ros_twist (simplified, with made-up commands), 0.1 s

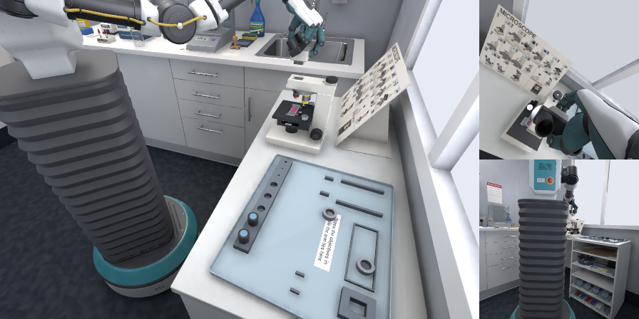R 667 -294 1148, -9 11 -99, 66 -74 -14, 48, tips 15 15 124, 24 79 126, 7 79 125, -10 43 56, -22 41 51. Base. Camera 182 -938 1382, 30 70 -65, 91 -41 -3

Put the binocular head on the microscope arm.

twist: {linear: {x: 0.020, y: -0.018, z: -0.016}, angular: {x: 0.01, y: 0.02, z: 0.00}}
gripper: {position: 0.034}
thumb: {thumb_x: 0.000, thumb_y: 0.000, thumb_z: 0.000}
index: {index_x: 0.000, index_y: 0.000, index_z: 0.000}
middle: {middle_x: 0.000, middle_y: 0.000, middle_z: 0.000}
ring: {ring_x: 0.000, ring_y: 0.000, ring_z: 0.000}
little: {little_x: 0.000, little_y: 0.000, little_z: 0.000}
cmd_vel: {linear: {x: 0.002, y: -0.003}, angular: {z: 0.00}}
